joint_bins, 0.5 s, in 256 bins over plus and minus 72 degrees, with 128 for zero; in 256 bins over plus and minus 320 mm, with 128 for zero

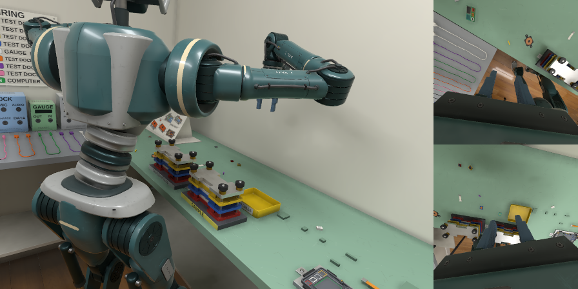R joints 96 66 -74 111 -80 108 54, 401 -308 1132, 0 1 -100, -11 -99 -1, 40. L joints 120 65 -105 113 107 -96 -145, 395 294 1120, 0 -1 -100, -22 -98 1, 40. Torso joints 444. Base. Camera -552 -512 1269, 89 35 -29, 39 -91 11

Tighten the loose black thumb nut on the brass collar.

128 128 128 128 128 128 128 93 128 129 129 124 127 126 124 92 128 128 128 128
